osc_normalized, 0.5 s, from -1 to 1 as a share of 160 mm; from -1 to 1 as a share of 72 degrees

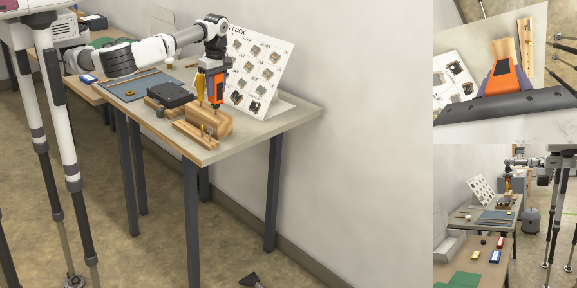R 598 -317 1041, -1 0 -100, -100 -2 1, 42. Base. Camera -291 -1459 1691, 53 68 -51, 79 -62 0

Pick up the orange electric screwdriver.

[0.000, 0.000, 0.112, 0.000, 0.000, 0.000, 0.42, 0.000, 0.000, 0.000]
